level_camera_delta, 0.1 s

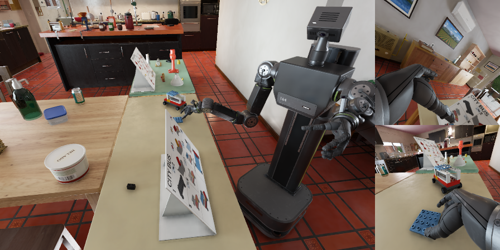R -38 626 1067, -73 67 -10, -14 0 99, 36, tips 12 6 105, 12 73 105, 5 37 62, -8 34 55, -18 33 50. L 358 330 429, -97 23 -4, -4 -1 100, 81, tips 13 10 103, 18 -89 104, 3 -89 105, -11 -90 102, -24 -88 86. Base. Camera 1425, 0 55 83, 100 1 0

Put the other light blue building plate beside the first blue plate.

R497503500t500500500i500500500m500500500r500500500l501500499 L500500500 B500500500
